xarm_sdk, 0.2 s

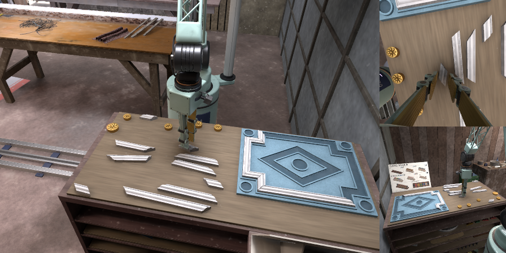R 508 -168 62, 0 0 -100, 71 -70 0, 34. Base. Camera 1277 -378 786, -74 21 -64, 26 96 1
arm.set_servo_cartesian([507.5, -167.6, 61.6, 179.9, -0.1, 45.6])
arm.set_gripper_position(162)
base.move(0.0, 0.0, 0.0)

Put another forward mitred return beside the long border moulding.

arm.set_servo_cartesian([508.2, -167.8, 49.0, 179.9, -0.1, 45.6])
base.move(-0.1, -0.2, 0.0)
